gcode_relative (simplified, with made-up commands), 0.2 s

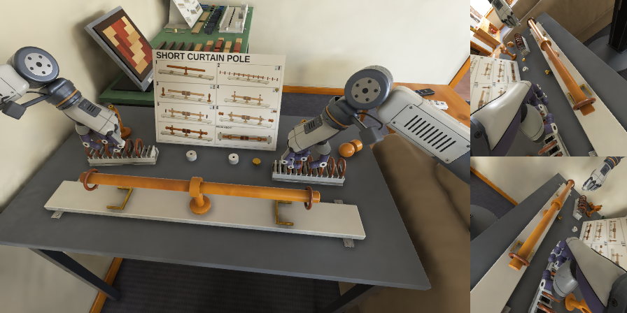R 509 -125 137, 0 -18 -98, 0 98 -18, 9, tips 17 30 107, 18 64 108, 7 43 74, -10 40 66, -22 39 59. L 521 387 136, -1 18 -98, -5 98 18, 9, tips 17 -30 107, 18 -64 108, 7 -43 74, -10 -40 66, -21 -39 59. Base. Camera 130 8 559, 69 7 -72, 10 -100 0

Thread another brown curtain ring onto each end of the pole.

T1 G91 G1 X40.9 Y7.7 Z-8.8 A-3.5 B-0.2 C0.0 S9.2
T2 G91 G1 X44.7 Y-10.3 Z-7.8 A3.1 B0.3 C1.9 S8.9
